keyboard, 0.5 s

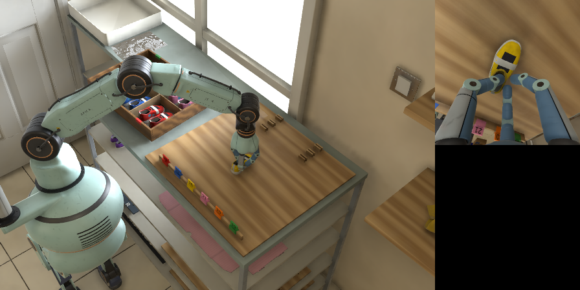R 101 1277 1167, -1 100 0, 70 1 -71, 12, tips 0 -14 146, 12 7 146, -12 7 146. Base. Camera 2144, 1 71 70, 100 -1 0

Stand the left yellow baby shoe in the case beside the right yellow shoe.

> x9 thumb 0 1 0 index -6 -3 0 middle 6 -3 0
